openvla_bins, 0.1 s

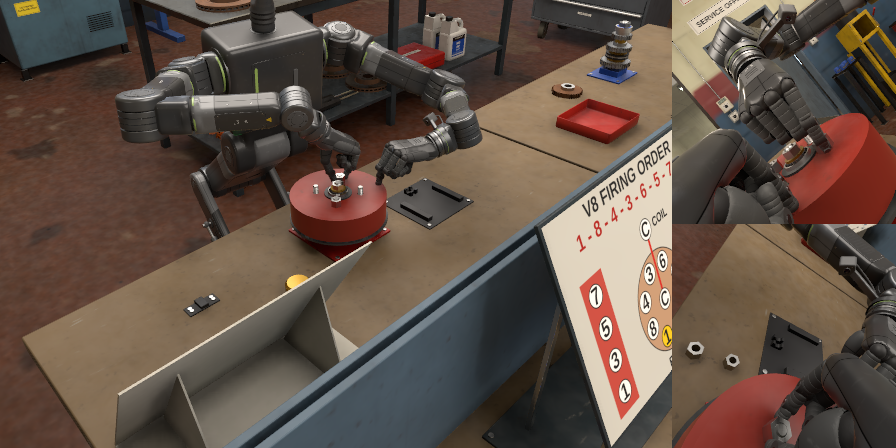R 8 -112 1353, 2 81 58, 89 -28 36, 5, tips 14 32 124, 16 61 125, 6 44 65, -10 41 58, -21 40 52. L 103 -98 1343, -53 80 28, 76 30 58, 0, tips 21 -44 81, 17 -49 125, 6 -44 74, -10 -40 66, -22 -39 60. Base. Camera 1639, -3 -81 -58

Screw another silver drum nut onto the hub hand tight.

128 128 128 128 152 145 0 128 128 128 128 128 128 128 128 128 128 128 128 128 128 128 128 128 128 128 128 128 0 128 128 128 128 127 128 128 128 128 128 128 128 128 128 128 128 128 128
